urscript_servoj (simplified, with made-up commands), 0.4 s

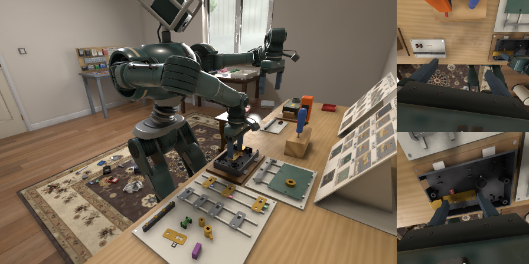R joints 96 13 -115 105 -90 65 -89, 371 -7 39, 0 0 -100, 0 -100 0, 66. L joints 89 55 -69 113 -81 110 -132, 401 237 246, -1 0 -100, -22 -98 0, 110. Torso joints 380. Base. Camera 699 -649 454, -57 71 -42, 79 61 -3
right: servoj([1.6838, 0.2217, -2.0157, 1.8325, -1.5667, 1.1366, -1.5565])
right: rq_move(101)
left: servoj([1.5570, 0.9544, -1.1963, 1.9795, -1.4213, 1.9130, -2.3114])
left: rq_move(0)
set_torso([0.380])
set_base([0.000, 0.000, 0.0000])

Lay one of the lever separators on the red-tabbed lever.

right: servoj([1.7566, 0.4125, -2.0108, 1.9507, -1.5377, 1.1715, -1.6486])
